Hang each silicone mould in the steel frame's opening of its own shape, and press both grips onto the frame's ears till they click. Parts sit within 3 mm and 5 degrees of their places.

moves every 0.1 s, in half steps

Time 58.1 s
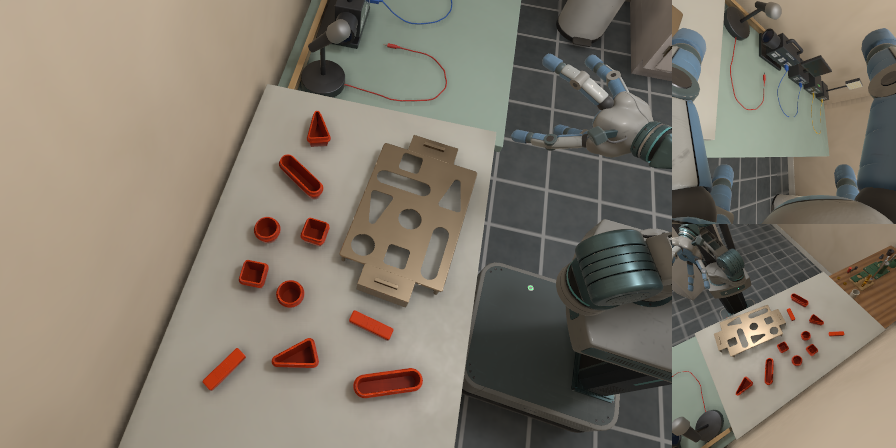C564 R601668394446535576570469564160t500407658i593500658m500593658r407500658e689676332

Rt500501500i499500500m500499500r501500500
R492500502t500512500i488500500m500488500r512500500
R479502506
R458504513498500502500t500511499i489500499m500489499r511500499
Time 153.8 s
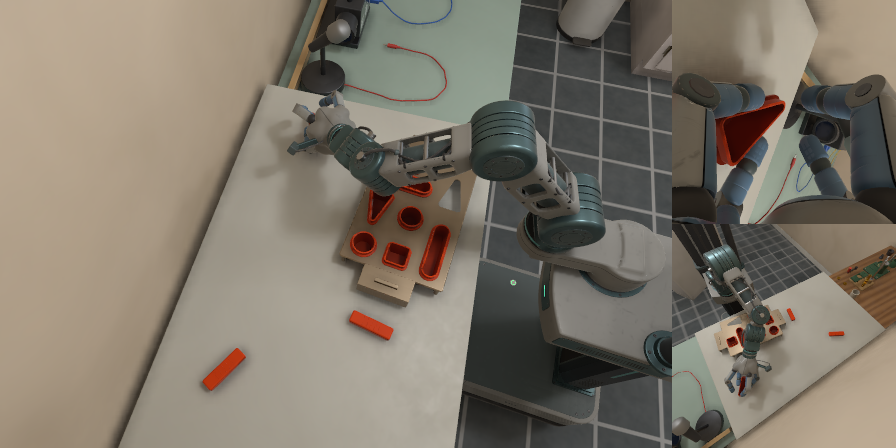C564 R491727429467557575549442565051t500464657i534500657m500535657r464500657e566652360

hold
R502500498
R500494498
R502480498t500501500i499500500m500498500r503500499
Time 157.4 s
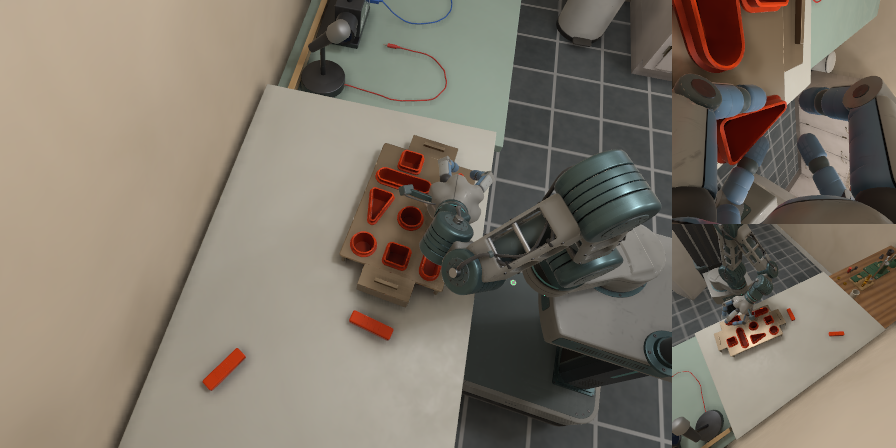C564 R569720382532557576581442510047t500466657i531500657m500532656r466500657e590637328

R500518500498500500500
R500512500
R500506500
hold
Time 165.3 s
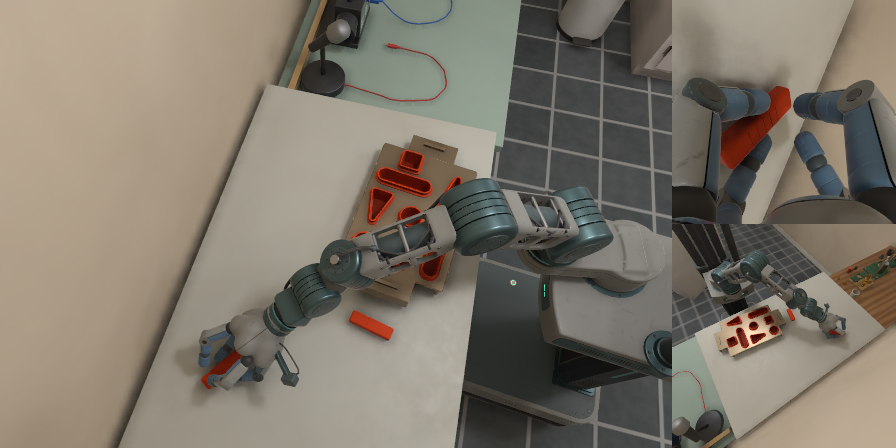C564 R448730287429558460430443542038t500470657i525500656m500527656r470500657e556664333

R508446507500504500500
R519434510500508500500
R538428525500518500500
R559432537500528500500
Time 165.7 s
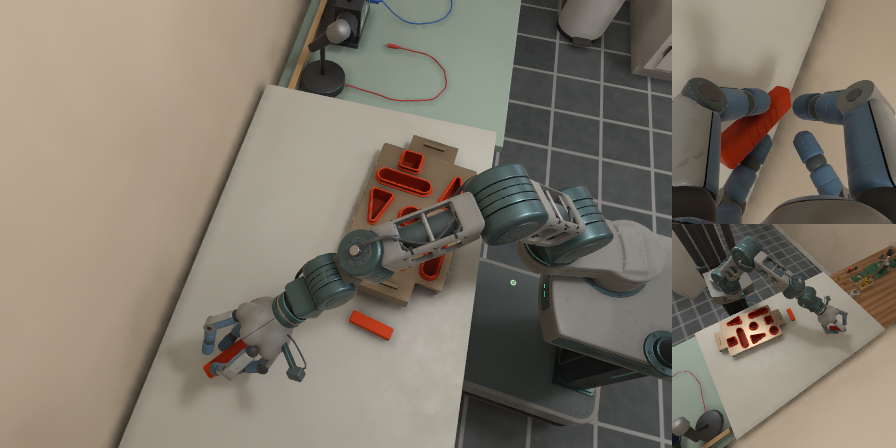C564 R453717291425557467434443549037t500470657i524500655m500526655r470500657e564654334

R573448546500534500500
R576470550500538500500
R576488552502538498500
R578496551502540498500
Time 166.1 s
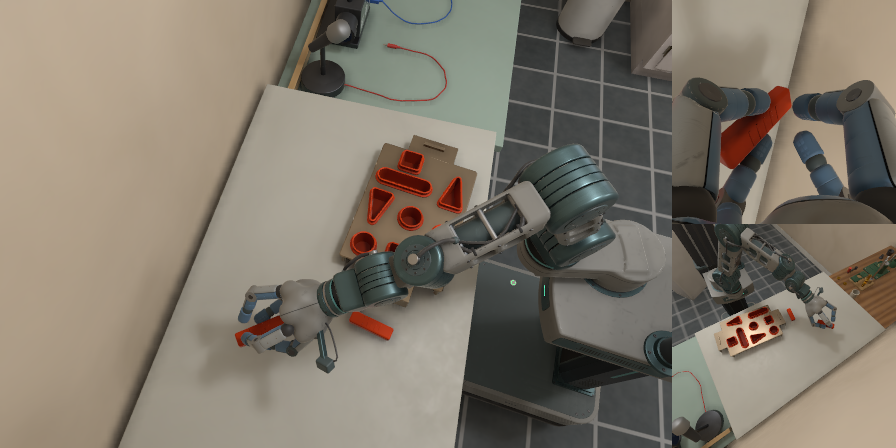C564 R469711302419557487449443564037t500470657i524500655m500526655r470500657e580642333

R580500551502540500500
R578500551502540500500
R578500553500540500500
R578500553500540500500e543488491
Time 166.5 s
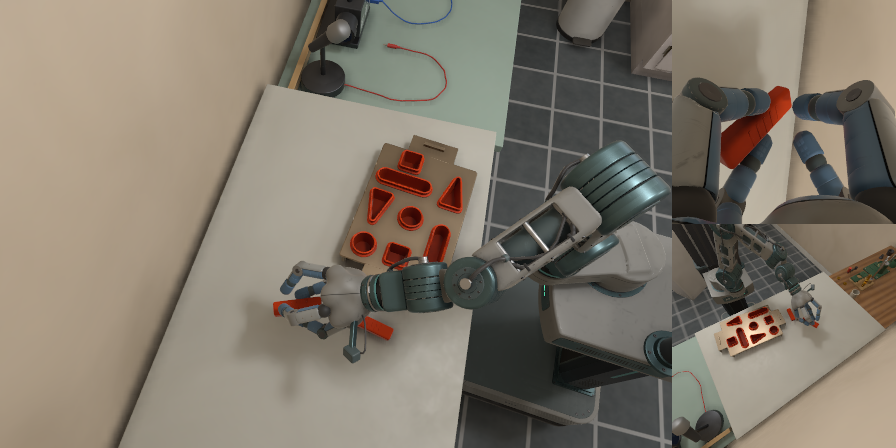C564 R486711314418557509469443576037t500470657i524500655m500526655r470500657e592636331

R578502551502540498500
R576504554502540498500
R578504551502540500500
R576506552502540500500
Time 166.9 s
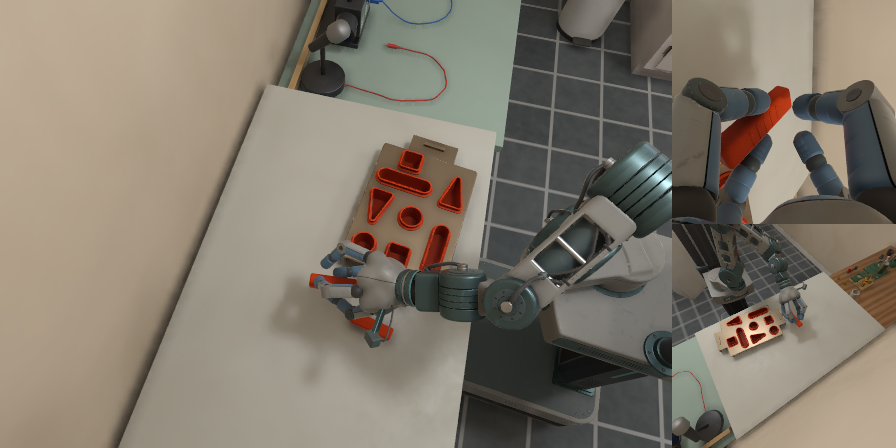C564 R500711325423557529488443581037t500470657i524500655m500526655r470500657e600634329

R567510545502536500500
R555516538502528500500
R538520525502520498500
R524522516500514498500
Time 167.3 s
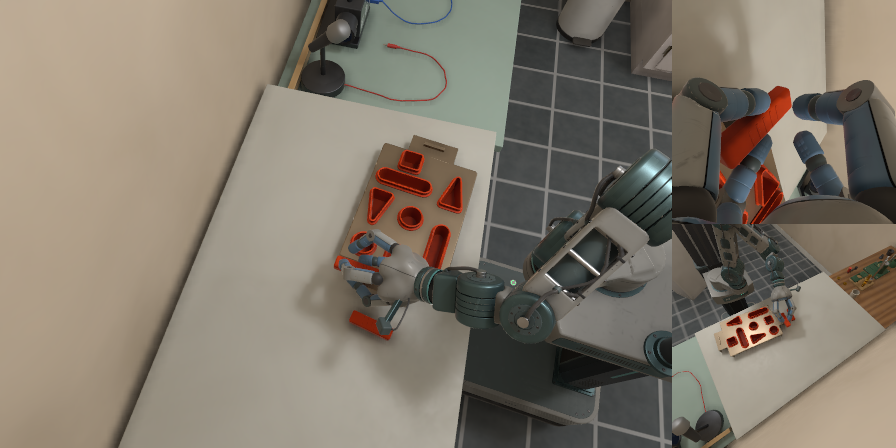C564 R512715333431558544505443582037t500470657i524500655m500526655r470500657e603634326

R510514508
hold
R500500502
hold
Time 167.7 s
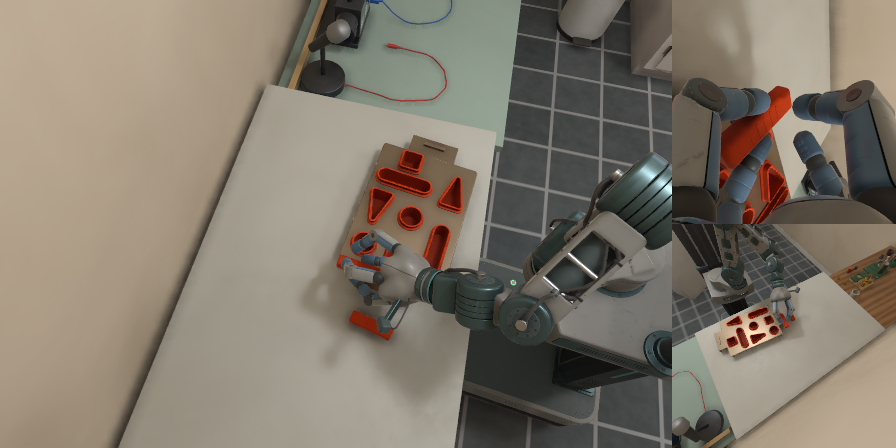C564 R513716334432558546506443582037t500470657i524500655m500526655r470500657e602634325

hold
B496500500
B483500500
B470500501
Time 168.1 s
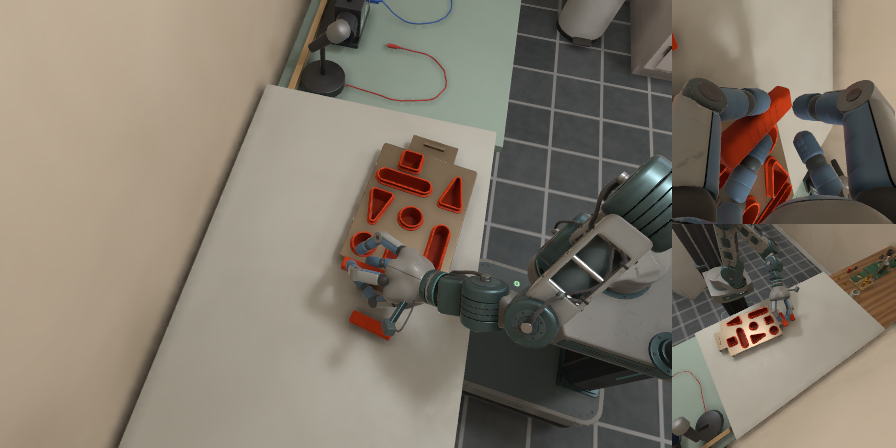C564 R517716333433558546506443582037t500470657i524500655m500526655r470500657e605634324

Rt500504499r505499499 B464500501
B469500501
B484500501
hold
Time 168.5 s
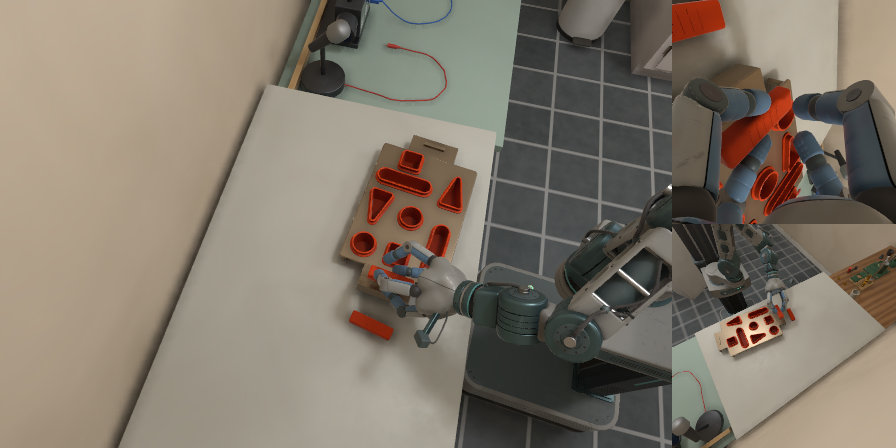C564 R528716328432558545506443582036t500471657i524500655m500526655r470500657e617634320

hold
hold
hold
hold
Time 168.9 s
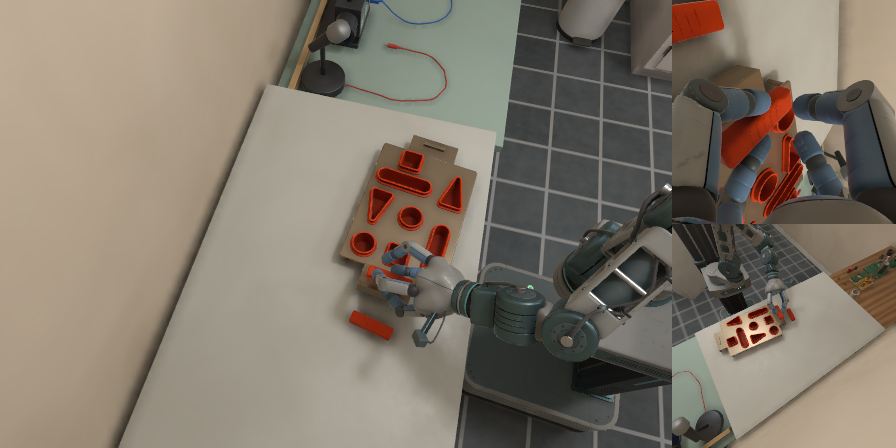C564 R527716329432558545506443582036t500471657i524500655m500526655r470500657e617634320

hold
R500502502498500500500
R500506502496498503500
R500508502496498503500
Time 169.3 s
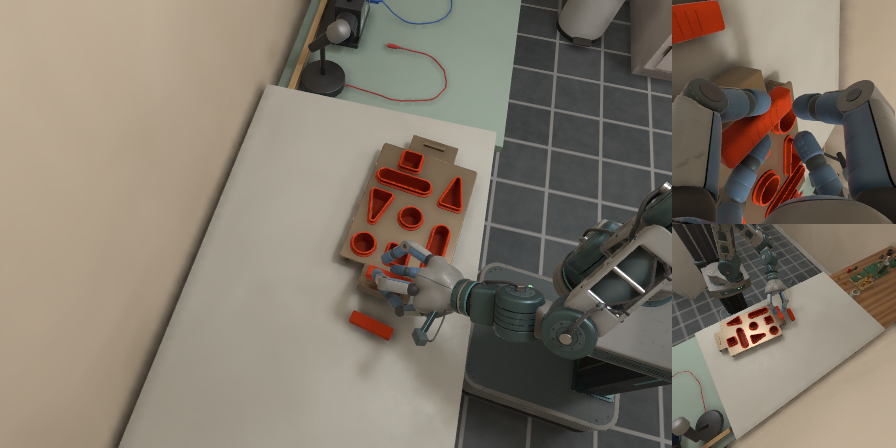C564 R527717329431558544506444583036t500471657i524500655m500526655r470500657e617634320

R500510500496498503500
R500512502496498501500
R500512502
R500510502498500500500
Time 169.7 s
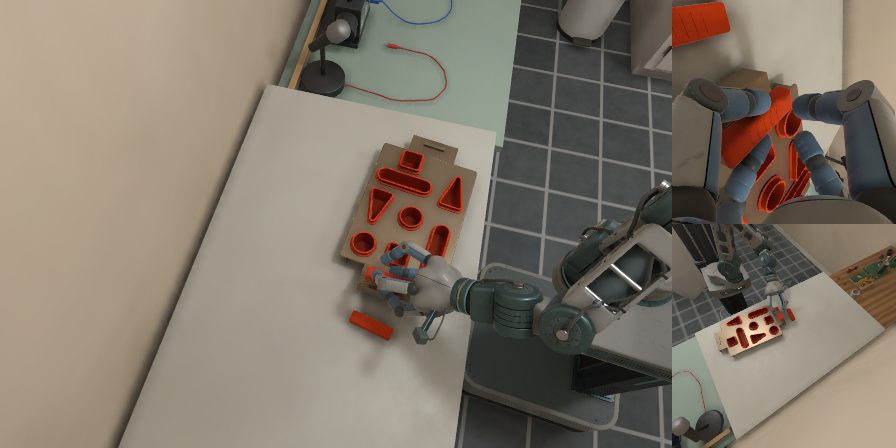C564 R527719329430558542506446584036t500471657i524500655m500526655r470500657e616634321

R500510500
R500512500
R500512500498498500500
R500512500
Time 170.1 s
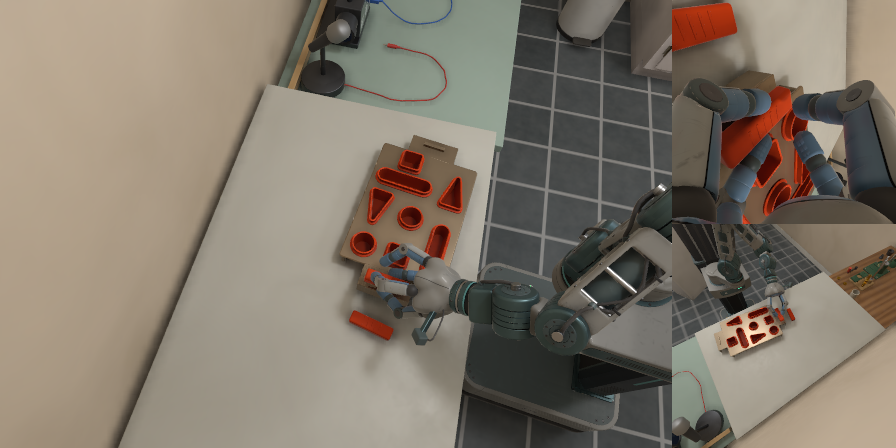C564 R527722329430558541506447585036t500471657i524500655m500526655r470500657e615635320

R500510502
R500512502
R500500500
hold
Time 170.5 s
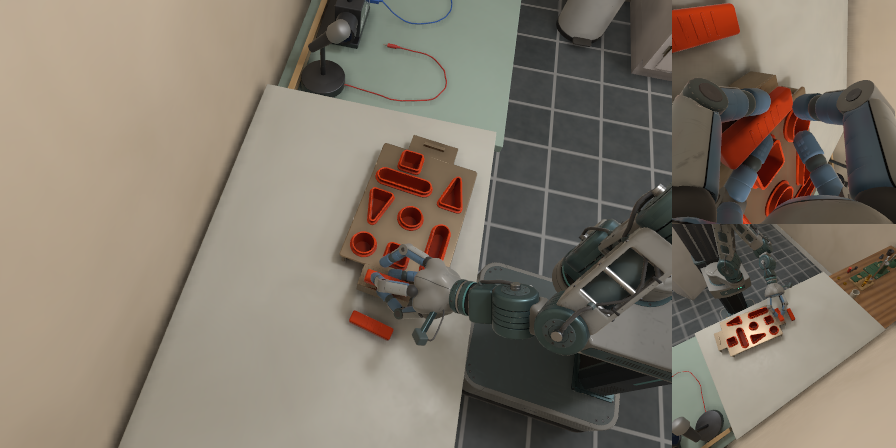C564 R527722329430558541505447585037t500470657i524500655m500526655r471500657e615635320

hold
hold
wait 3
Rt500508497i493500498m500493498r511499496
R500502502t500514494i485500494m500485494r519499492
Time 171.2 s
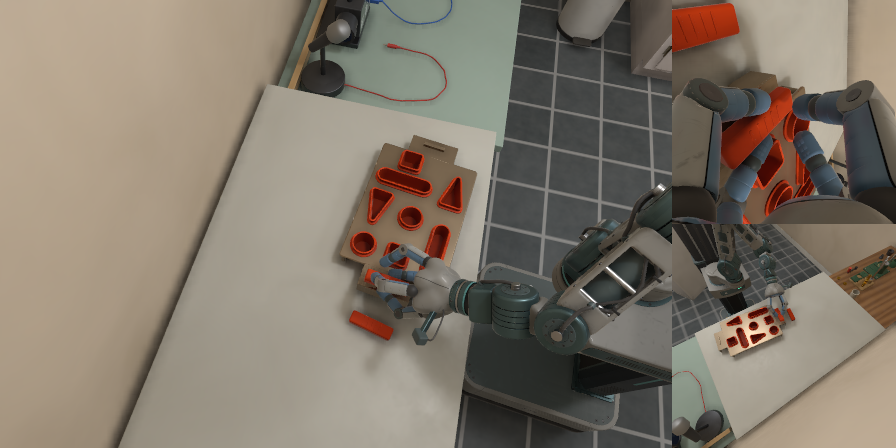C564 R527722329430558541505447585035t500471657i523500655m500525655r471500657e615635320

R500504502t500515493i483500492m500483492r522499490
R500504500
R500506500i495500497m500495497
R500510500m500498499
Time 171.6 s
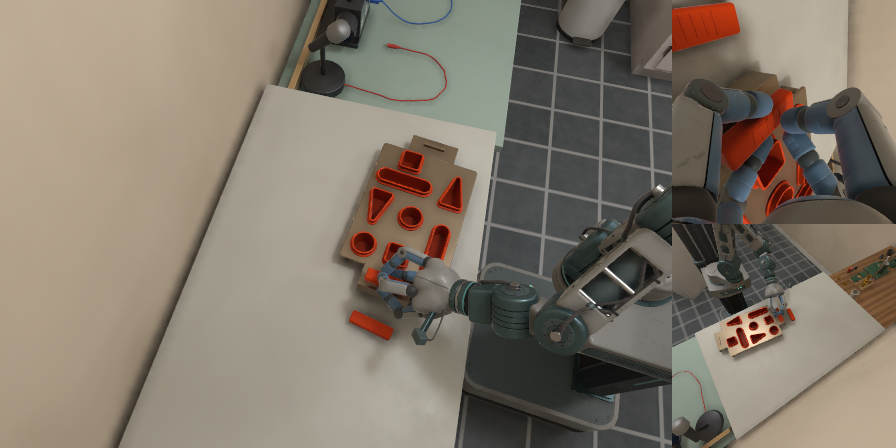C564 R527723329430558541506447585020t500473656i509500649m500512649r472500657e614635319

R500516500
R500520500
R502522500
R498502500500500500500
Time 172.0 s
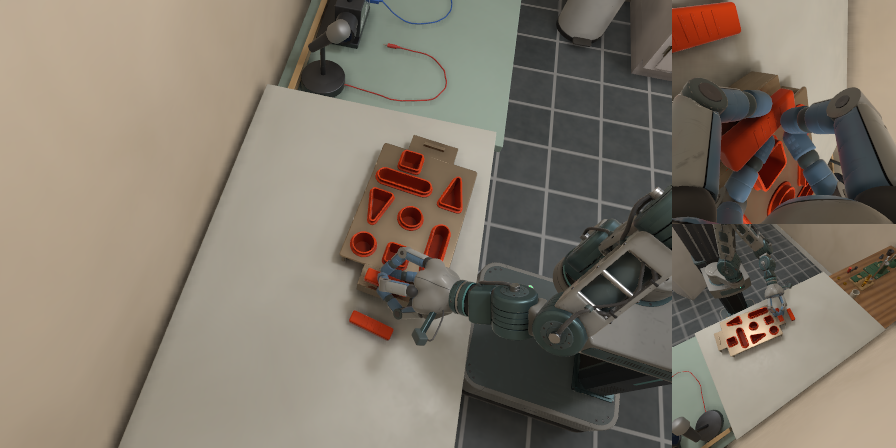C564 R527723329429558541506447585022t500471656i509500649m500512650r475500655e613635318

hold
R498500500500500500500
hold
hold
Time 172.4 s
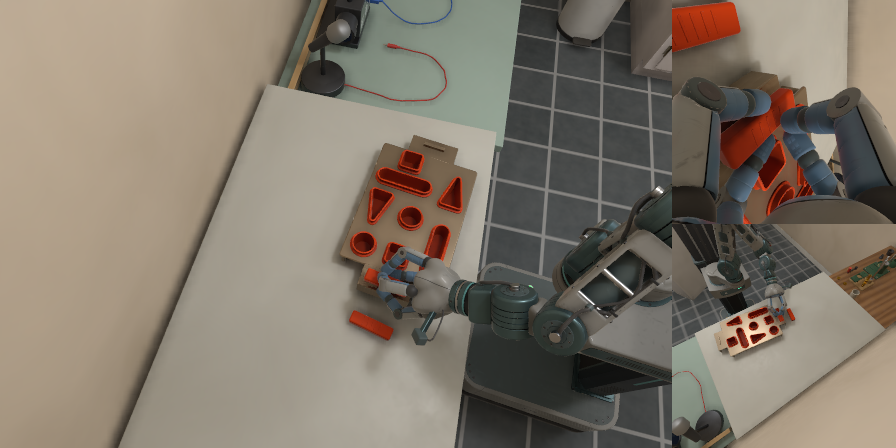C564 R527723329430558541506447585022t500471656i509500649m500512650r474500655e614635319

Ri498500499r519500491
R500502500t500514495
R500500500t500507497i499500499m500499499r509500496
R500496500t500499500i500500499m500501500r499500500
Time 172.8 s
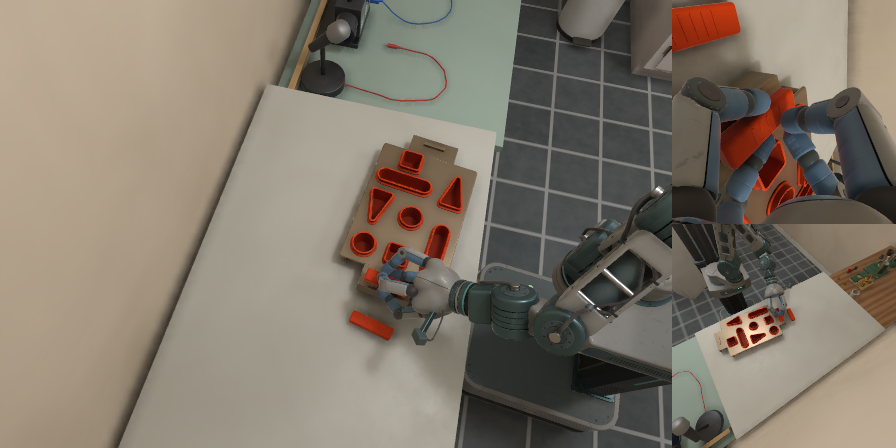C564 R527723329430558541506447585023t500470657i510500649m500512650r474500655e614635319

R500490500t500498500i502500500m500502500r498500500
R500484500t500496500i504500501m500504501r496500500
R500486500t500495500i514500504m500512503r494500500
R500492500t500494500i518500506m500516505r493500501
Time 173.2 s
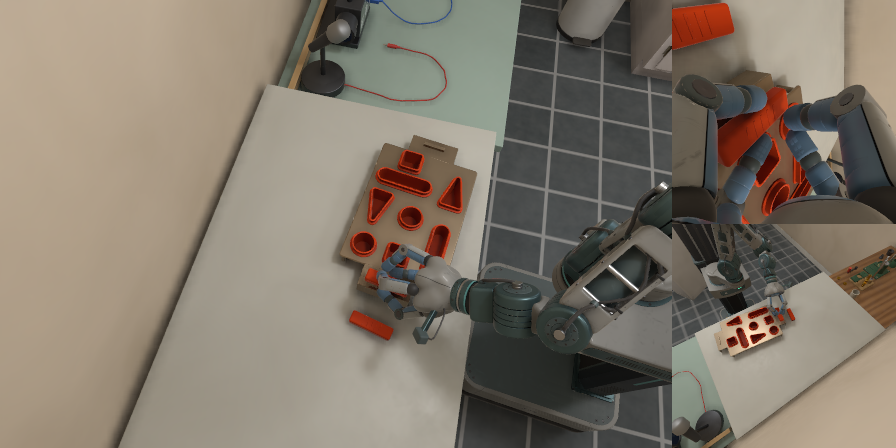C564 R527721329430558541506447585030t500466657i513500650m500516650r470500656e616634320

Rt500497500i518500505m500515505r495500501
Rt500501500i513500504m500511504
Rm500507503r499500501
Rt500500501i503500502m500503502
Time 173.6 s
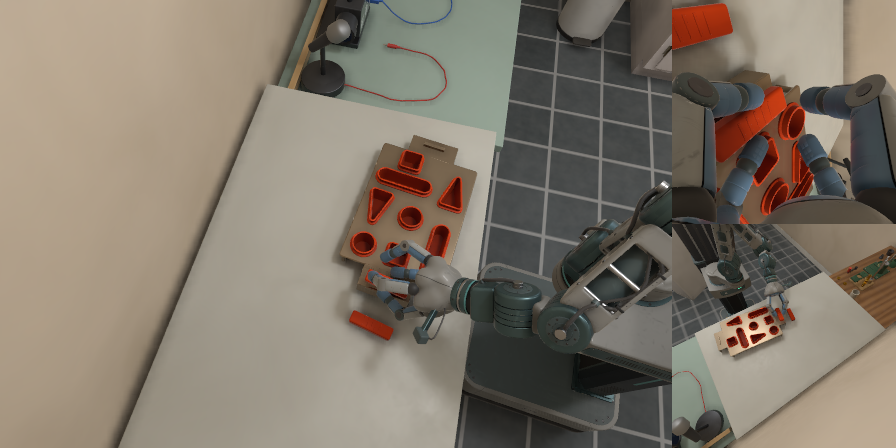C564 R527720329430558541506447585050t500463657i532500656m500532656r465500657e616634320

Rt500510500i491500501m500491501r511500500
R502500500t500511500m500489500
Rt500512500i488500500m500488500r512500500
Rt500498500i488500500m500488500r499500500
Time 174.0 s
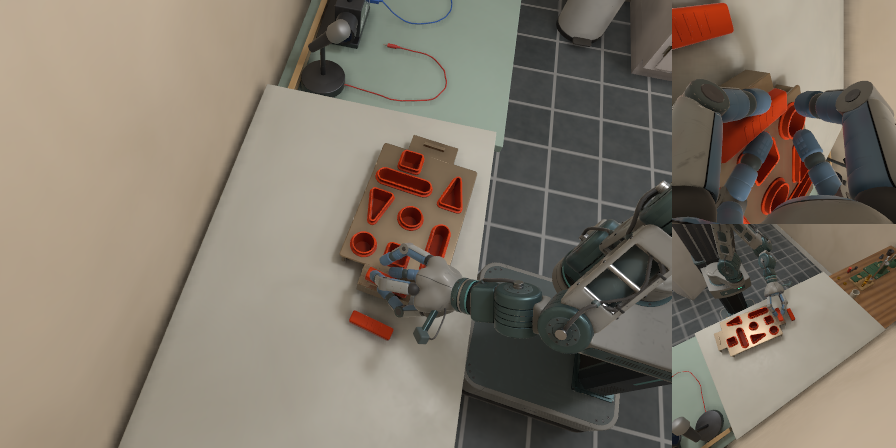C564 R527720329430558541506447585034t500471658i525500657m500524657r471500659e616634320

Rt500510495i487500493m500487493r517500492
Rt500520489i477500484m500477484r532500482
Rt500527486i472500478m500472478r539500476
Rt500525487i480500485m500480485
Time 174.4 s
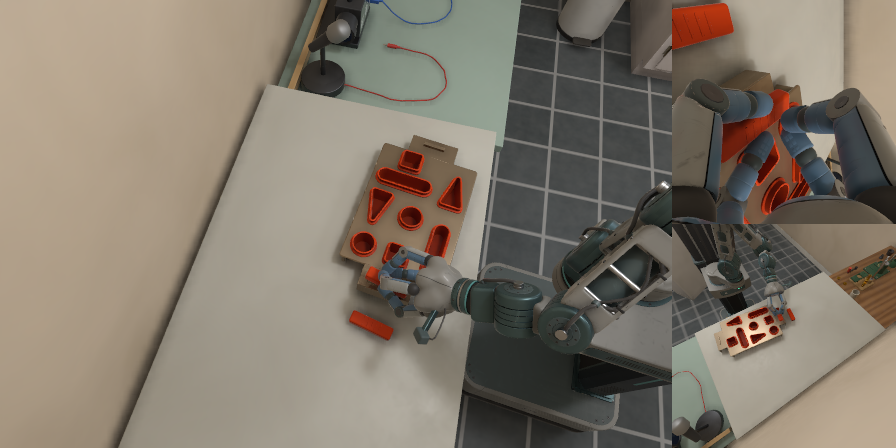C564 R527720329430558541506447585015t500474656i509500650m500509649r473500657e616634320

Rt500523488
R502502498t500517492i484500490m500485490r533500480
R501502496t500518490i481500487m500481487r536500476
hold
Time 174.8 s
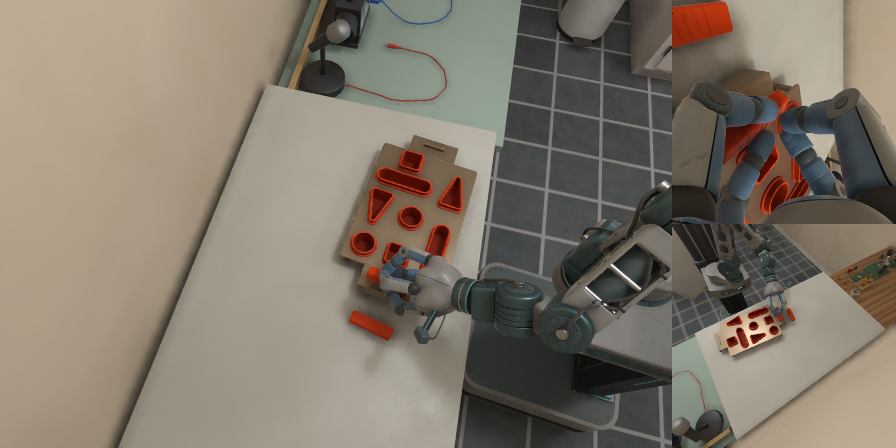C564 R528720329430558541506447584010t500479654i509500650m500509650r475500657e616634320

R501502496
R503502495
hold
R503502495
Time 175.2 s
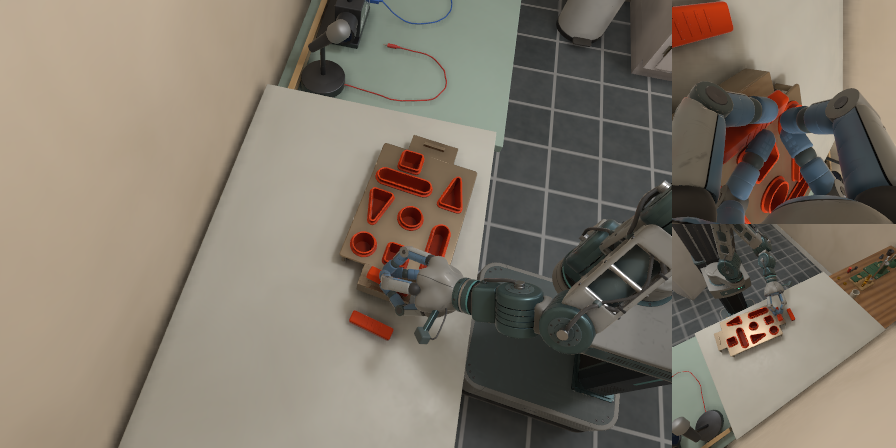C564 R528720329430558542506447584010t500479654i509500650m500509650r475500657e616634320

R503502495
R503502495500500498500
R503506495
R503510495
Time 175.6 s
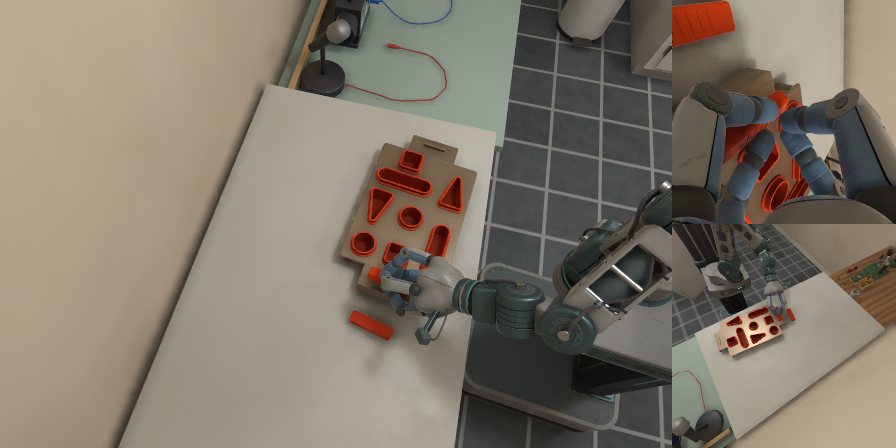C564 R528720329430558542506446584010t500479654i509500650m500509650r475500657e616634320

R503514495
R503516495
R503520495
R503524495
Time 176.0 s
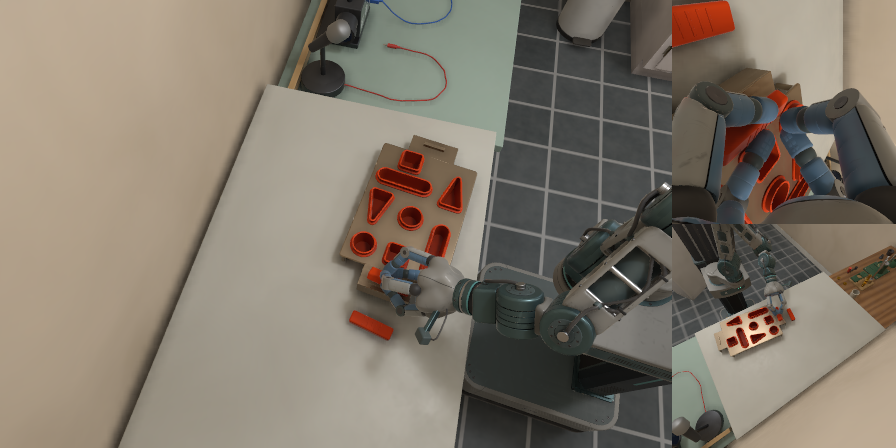C564 R528720329429557542506446584010t500480653i509500650m500509650r474500657e616634320

R498500498500500500500
R498500498
hold
hold
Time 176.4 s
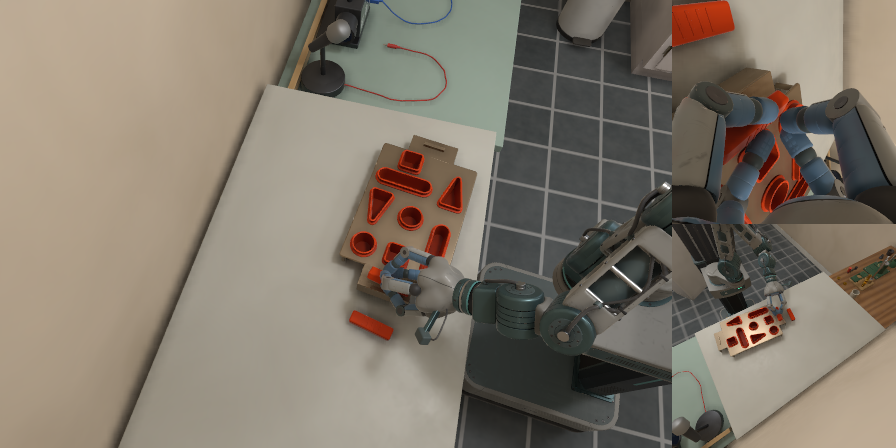C564 R528720329430557542506446584009t500480653i509500650m500509650r474500657e616634320

hold
hold
R500504498
R500508498
R498512498
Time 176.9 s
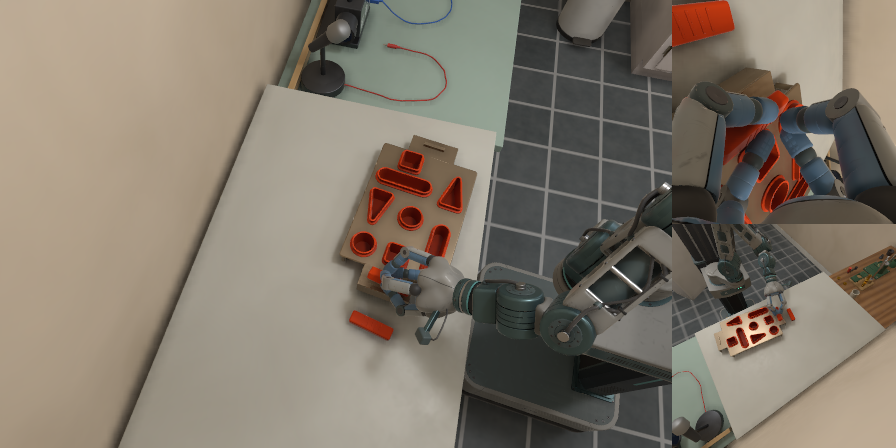C564 R528720329429557542506446584009t500480653i509500650m500509650r474500657e616634320

R498516498
R500520498
R500524498
R499528496
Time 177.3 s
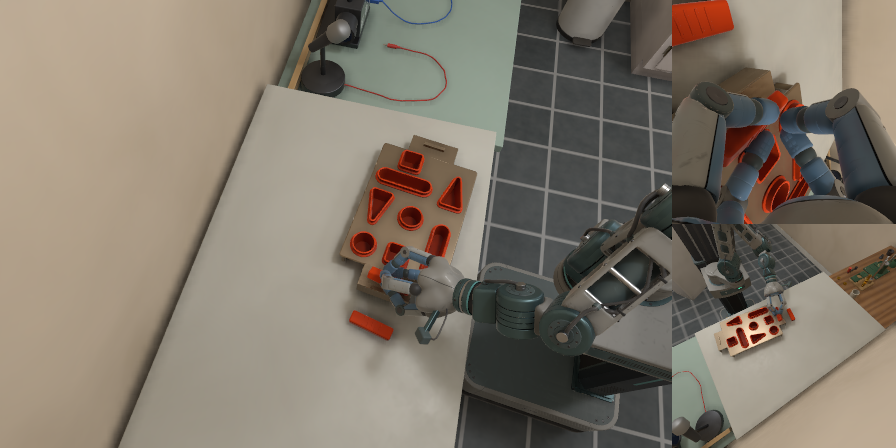C564 R528720330429557542507446584008t500482652i509500650m500509650r473500657e615634319

R499532496
R499532494t500510495r540500475
R496530491t500506498
R494528489
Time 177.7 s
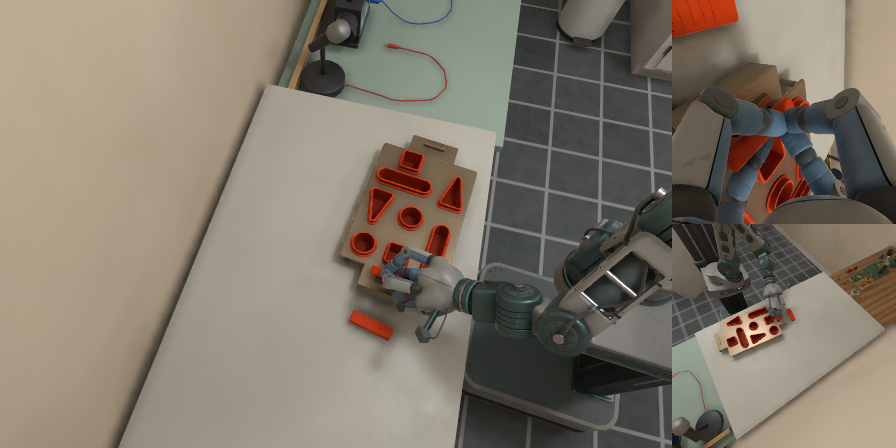C564 R529723331429556543507445583000t500492646i509500650m500509650r471500658e614635318

R491532488t500503500
R491534488
R496504499500500500500
hold
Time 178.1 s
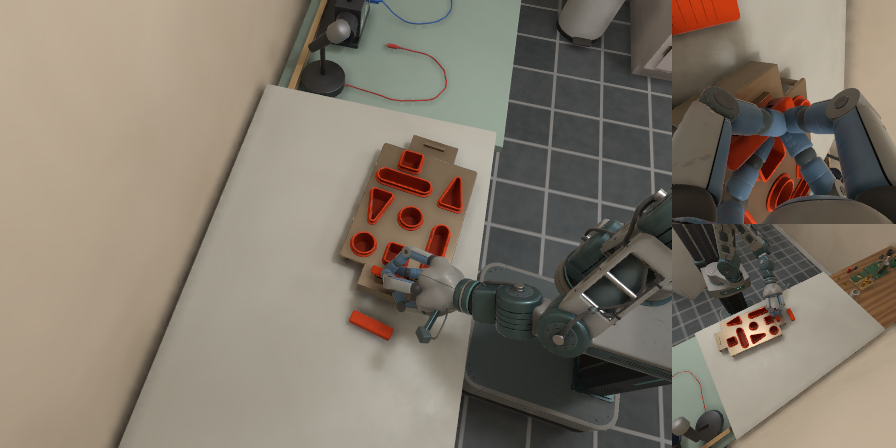C564 R529723331430556543507445583000t500491647i509500650m500509650r477500656e614635318

Rt500506498i479500486m500480486r536500477
Rt500507497r525500483
R496512501t500508497r523500485
Ri478500485m500479486
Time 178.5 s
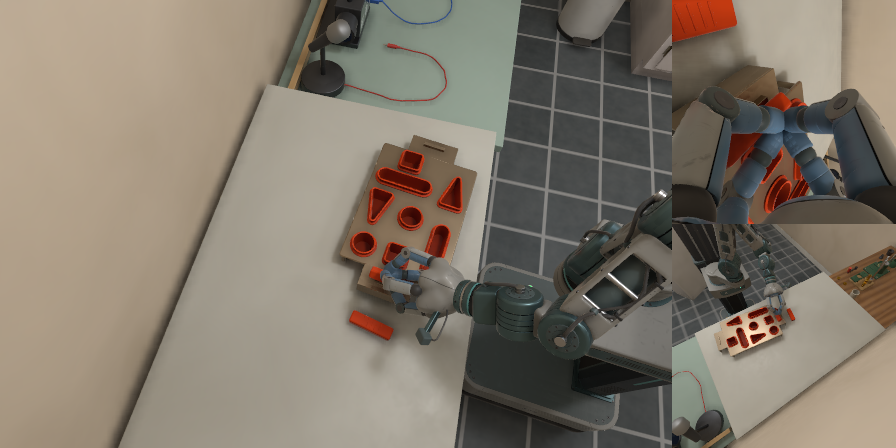C564 R529722330429555543507445583000t500490649i509500651m500509650r489500651e615635318

R497510505t500505498i482500488m500483489r518500489
R497508505t500492504i500500499m500501499r500500499
R497506505t500476507i522500505m500523505r479500505
R497504505t500476508i530500507m500530507r471500507
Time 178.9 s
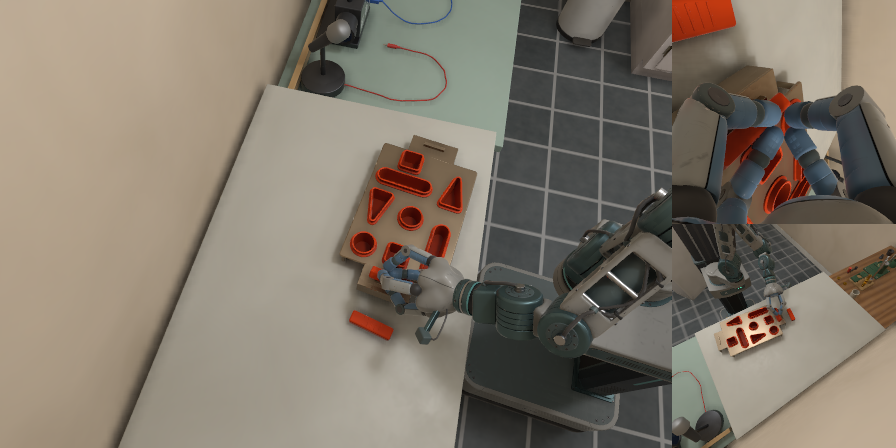C564 R528722331429556543507445583025t500476654i520500654m500520653r482500652e615635318

R499498504t500472506i526500505r471500506
R500492500t500487502r474500505
R499486496t500495500r477500503
R500474498t500501500r486500501
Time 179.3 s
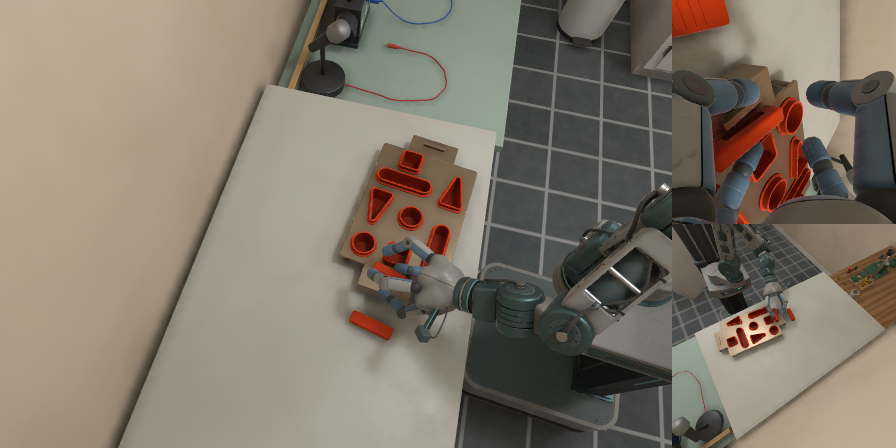C564 R528720331429556543507445583061t500458658i539500657m500539658r457500657e616634320

R502464500m500501500r493500501
R500458500r504500500
R500456500r509500500
R500456500
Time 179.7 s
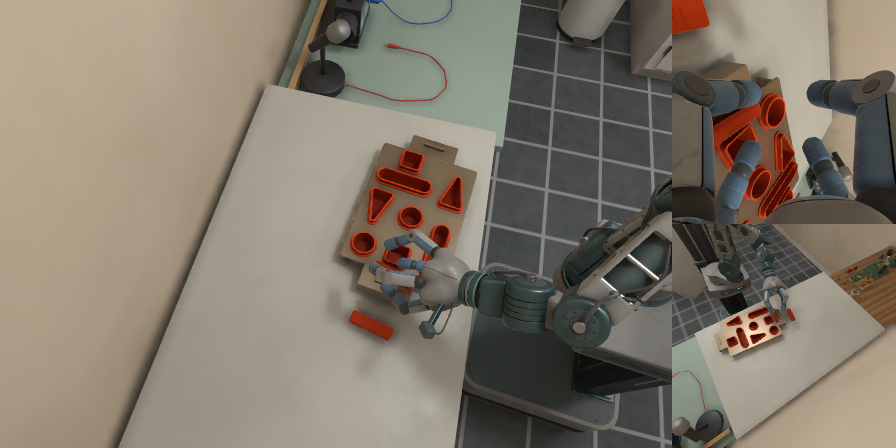C564 R528712330429556543507445583061t500460658i540500657m500540658r454500658e621633324

R500462500r505500500
R498470502
R498482502
R500492502
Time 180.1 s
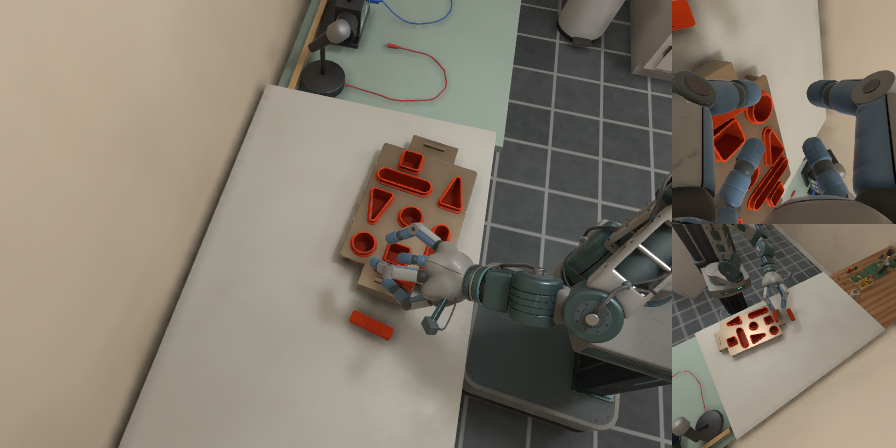C564 R528705331429556543507445583061t500460658i540500657m500540658r459500658e624633327

hold
R500500500
hold
R500498500t500494500i506500500m500506500r495500500
R500486500498500500500t500482500i518500500m500518500r483500500
R502474500495496503500t500472500i528500500m500529500r472500500
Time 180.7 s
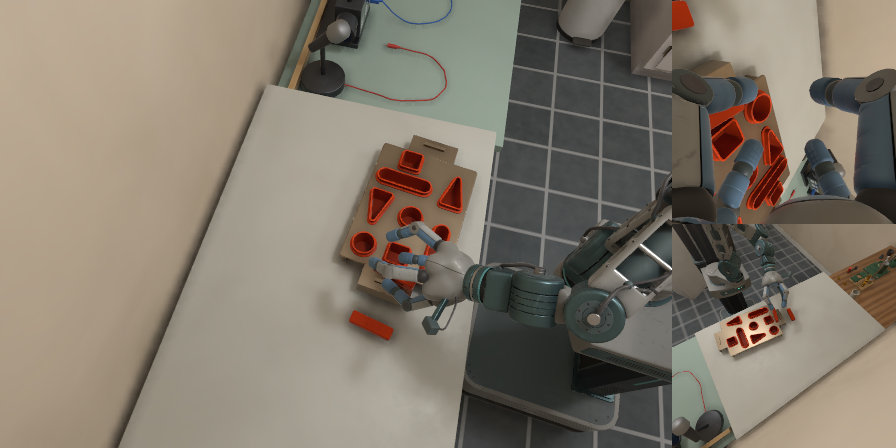C564 R528704330429556543507445584074t500452658i546500657m500546658r454500658e625633328

R504468497489492506500t500466499i535500500m500536499r465500499
R505468495484488510500t500475500i531500500m500531499r469500499
R507472494476484511500t500483499m500520499
R509474494469482510500
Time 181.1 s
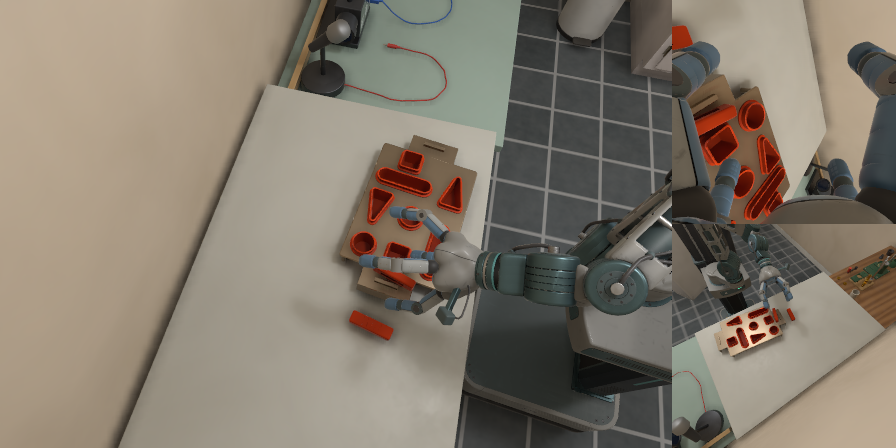C564 R529697329422556530503456590147t500417658i583500658m500583658r417500658e634634338

R509478496467482509500t500496500
R507482494467480509500
R507484496467480507500r499500500
R508486500468480503500
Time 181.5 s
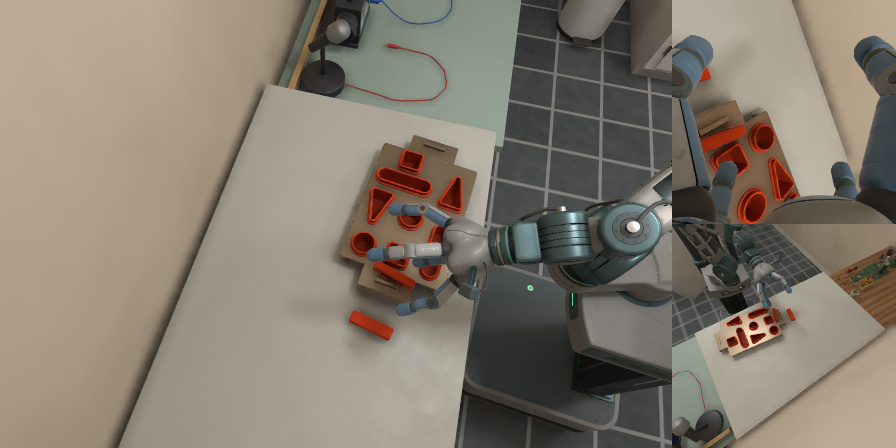C564 R530693328417555509494476597154t500413658i586500658m500587657r414500657e646638353

R506486501467478499500
R504486501467478497500
R502486502464478495500
R500488502466478493500
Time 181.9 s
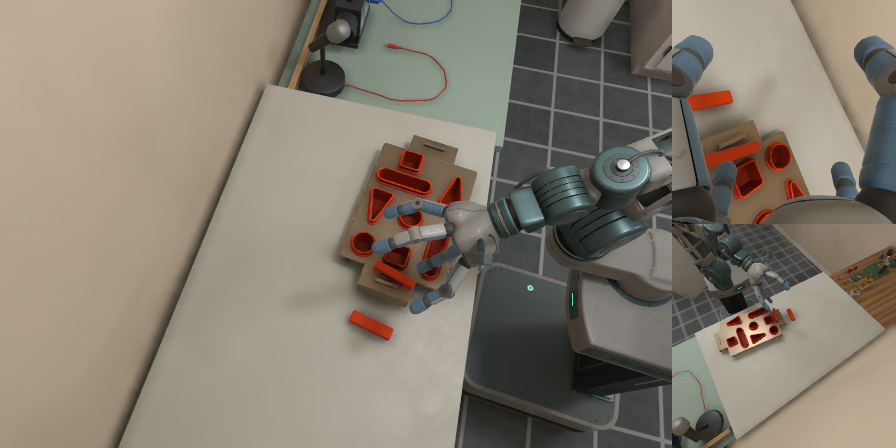C564 R532690327418555484480499598154t500413658i586500658m500587657r413500657e652638360

R499490504467480490500
R497490505467480488500
R495490503468478484500
R493494506470478482500
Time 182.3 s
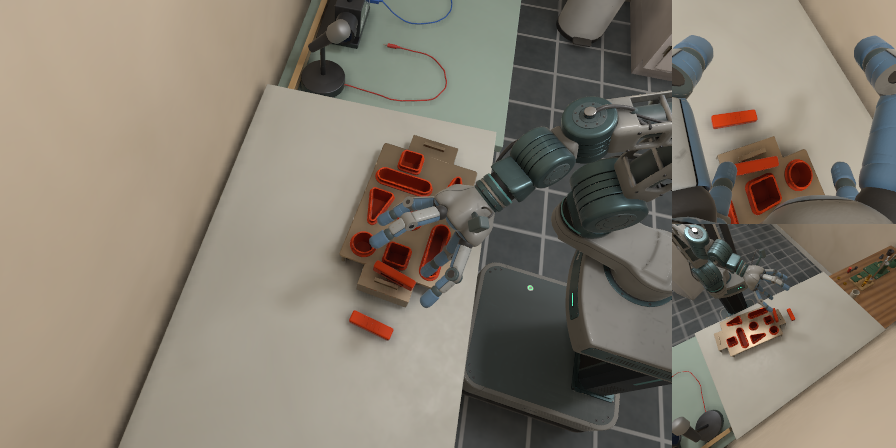C564 R532688327428554457466526590154t500413658i586500658m500587657r413500657e647634363

R491498504472478481500
R489504504473478479500
R487518505475480477500
R486534503477480476500
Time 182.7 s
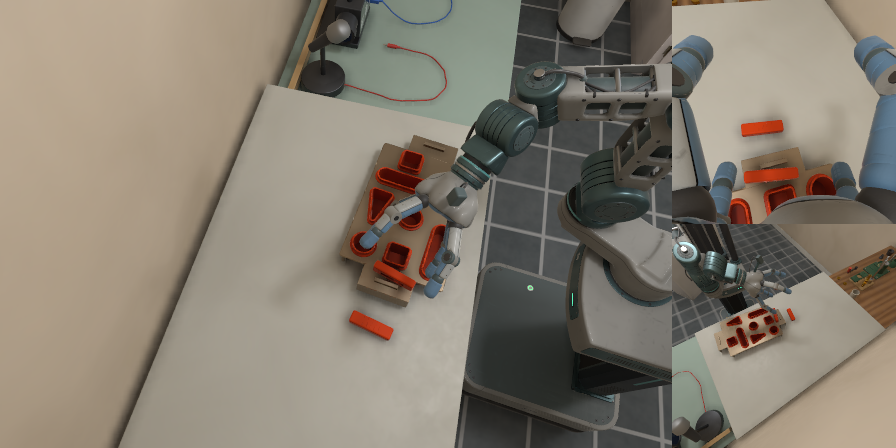C564 R530688327445554437459548577154t500413658i586500658m500587657r413500657e631633369

R488552500482484481500
R490564500487490486500
R496556499492494493500
R498540500
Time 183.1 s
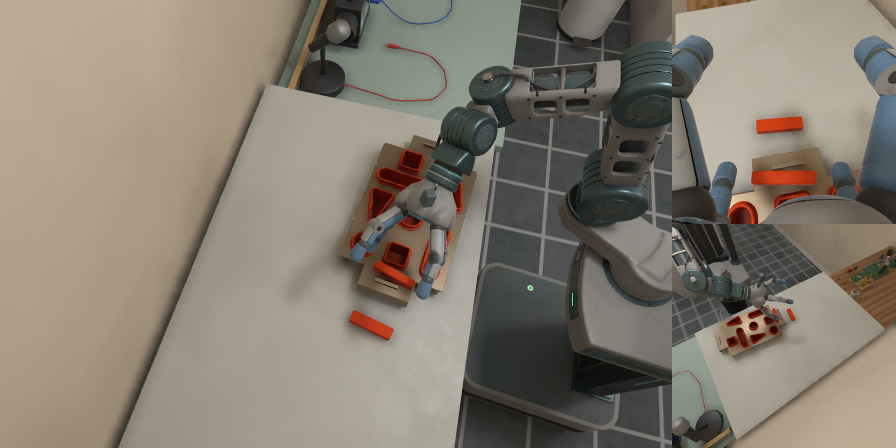C564 R529700326456553427458560568154t500413658i586500658m500587657r413500657e616637374

R500522502500500498500
hold
hold
hold
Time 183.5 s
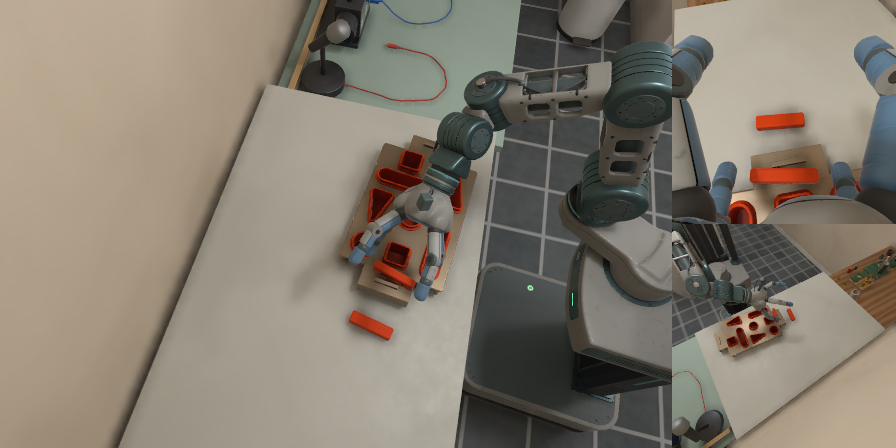C564 R529702326457553427459560568154t500413658i586500658m500587657r413500657e615637375

R502514498
R502528498
R502540500502498502500
R500544502
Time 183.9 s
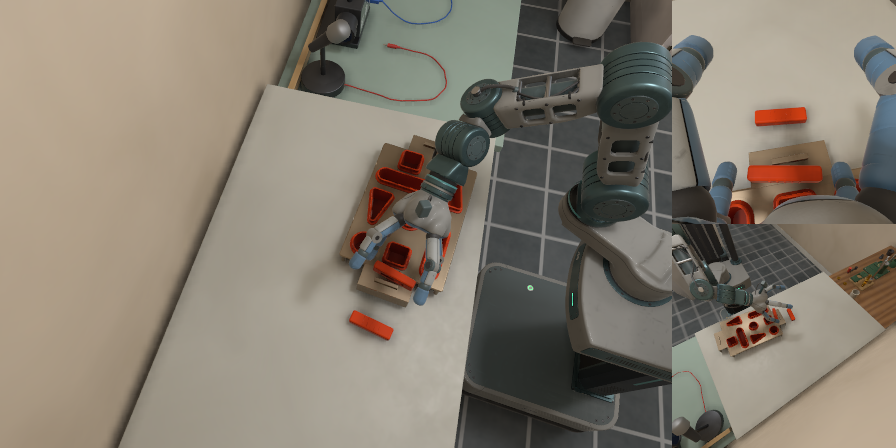C564 R529708326457553427458560568154t500413658i586500658m500587657r413500657e613638375

R500536500500500500500
R500526500
R502518500
R500512500
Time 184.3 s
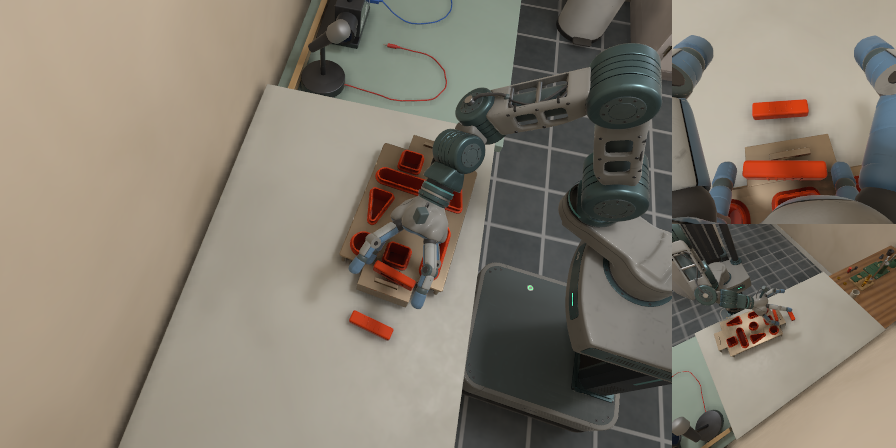C564 R529714326457553427458560568154t500413658i586500658m500587657r413500657e609639376

hold
hold
hold
R502504502t500506500i495500500m500494500r506500500
R505508505t500512500i489500500m500488500r512500500
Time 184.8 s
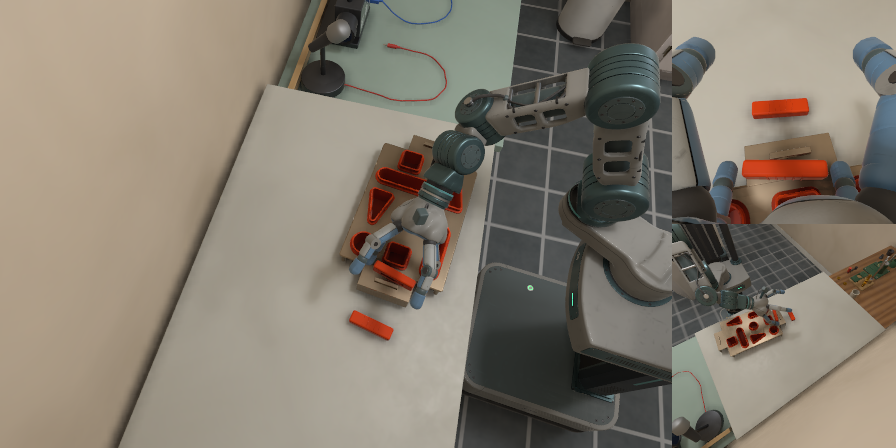C564 R529715326457553427458560568147t500417658i584500658m500583658r417500658e609640376

R503508505t500511500i489500500m500488500r512500500
Rt500501500i498500500m500497500r503500500
R500504500t500504501i493500501m500493501r507500501
R502504502t500504500
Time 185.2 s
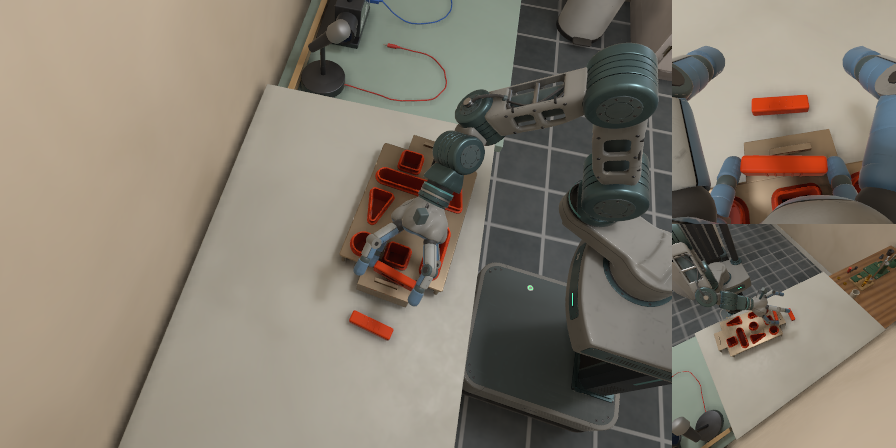C564 R530716327457553427458560568131t500425658i575500658m500575658r425500658e609640377

hold
hold
R500496500
R500490500
